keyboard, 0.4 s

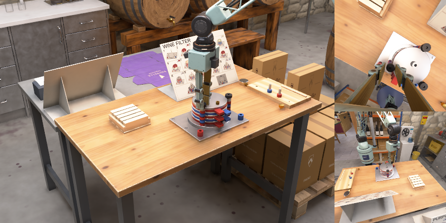R 136 773 1479, 0 100 0, 55 0 83, 39. Camera 899, -1 48 88, 100 2 0

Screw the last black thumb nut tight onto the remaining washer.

> x19
